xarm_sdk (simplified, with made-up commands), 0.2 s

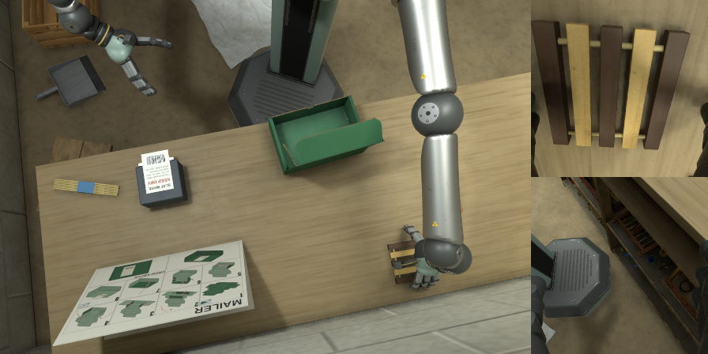R 372 -304 975, -1 76 -65, 100 1 0, 126, tips 0 -75 145, 23 74 147, 0 74 147, -23 74 147. L 633 553 882, 0 1 -100, -88 -48 0, 126, tips 0 81 142, 23 -80 144, 0 -80 144, -23 -80 144. Base. Camera 767 153 2009, -19 -6 -98, -33 94 0
right.set_servo_cartesian([371.5, -303.9, 975.4, -179.9, -49.7, 90.3])
right.set_gripper_position(850)
right.move_thumb(0.0, -75.4, 144.9)
right.move_index(23.0, 73.7, 146.5)
right.move_middle(0.0, 74.0, 146.6)
right.move_ring(-23.0, 74.0, 146.7)
left.set_servo_cartesian([632.7, 553.1, 882.0, -179.8, 0.2, -61.5])
left.set_gripper_position(850)
left.move_thumb(0.0, 80.9, 141.6)
left.move_index(23.0, -79.7, 143.6)
left.move_middle(0.0, -79.8, 143.6)
left.move_ring(-23.0, -79.9, 143.7)
base.move(0.0, 0.0, 0.0)

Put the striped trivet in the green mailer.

right.set_servo_cartesian([371.5, -304.1, 975.3, -179.8, -49.7, 90.2])
right.set_gripper_position(848)
right.move_thumb(0.0, -74.5, 145.1)
right.move_index(23.0, 73.1, 147.3)
right.move_middle(0.0, 73.6, 146.6)
right.move_ring(-23.0, 73.6, 146.7)
left.set_servo_cartesian([632.8, 552.7, 875.9, -179.7, 0.2, -61.5])
left.move_thumb(0.0, 81.2, 142.1)
left.move_index(23.0, -80.0, 143.5)
left.move_middle(0.0, -80.2, 143.5)
left.move_ring(-23.0, -80.2, 143.6)
base.move(-0.1, -0.1, 0.0)
